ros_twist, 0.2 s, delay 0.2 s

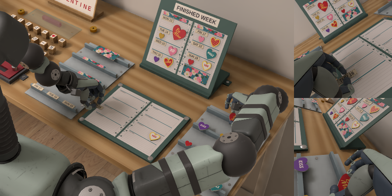R 585 -320 30, -20 33 -92, 84 54 1, 33, tips 13 8 92, 13 70 93, 5 37 63, -8 34 56. L 446 42 27, -4 -36 -93, -99 14 -1, 3, tips 14 -26 91, 16 -47 92, 5 -36 58, -8 -35 51. Base. Camera -338 -545 1011, 63 34 -70, 47 -88 0

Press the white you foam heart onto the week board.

right_twist: {linear: {x: -0.001, y: -0.006, z: 0.001}, angular: {x: 0.00, y: 0.00, z: 0.00}}
right_gripper: {position: 0.033}
right_thumb: {thumb_x: 0.000, thumb_y: 0.000, thumb_z: 0.000}
right_index: {index_x: 0.000, index_y: 0.000, index_z: 0.000}
right_middle: {middle_x: 0.000, middle_y: 0.000, middle_z: 0.000}
right_ring: {ring_x: 0.000, ring_y: 0.000, ring_z: 0.000}
left_twist: {linear: {x: -0.005, y: -0.006, z: -0.002}, angular: {x: 0.00, y: 0.00, z: 0.00}}
left_gripper: {position: 0.000}
left_thumb: {thumb_x: 0.000, thumb_y: 0.000, thumb_z: 0.000}
left_index: {index_x: 0.000, index_y: 0.000, index_z: 0.000}
left_middle: {middle_x: 0.000, middle_y: 0.000, middle_z: 0.000}
left_ring: {ring_x: 0.000, ring_y: 0.000, ring_z: 0.000}
cmd_vel: {linear: {x: 0.000, y: 0.000}, angular: {z: 0.00}}
